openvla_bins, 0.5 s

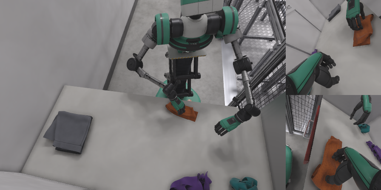R 252 90 1177, -1 42 91, 79 57 -25, 61, tips 15 8 124, 21 84 126, 4 85 125, -13 85 122, -28 87 109. L 494 212 1010, 5 60 80, 96 -25 12, 34, tips 15 -22 124, 21 -71 125, 4 -71 125, -13 -72 122, -28 -74 109. Base. Camera 1950, -8 -49 -87

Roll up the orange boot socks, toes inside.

128 129 130 130 125 129 155 128 130 128 128 128 128 128 128 128 128 128 128 128 128 128 128 128 128 128 128 128 90 128 128 128 128 128 128 128 128 128 128 128 128 128 128 128 128 128 128
